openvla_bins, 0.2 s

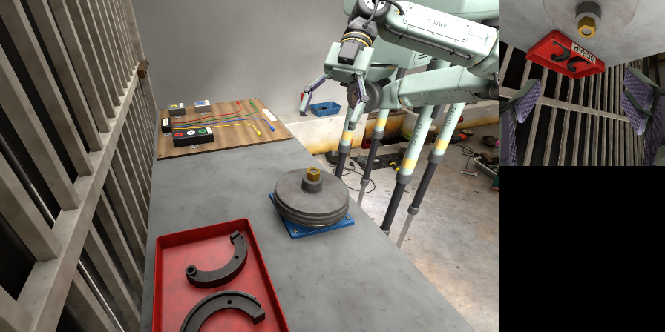R 159 -104 528, -39 91 -11, 87 33 -37, 90. Base. Camera 427, -3 -83 -55

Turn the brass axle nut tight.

129 124 128 119 124 132 192 128 128 128
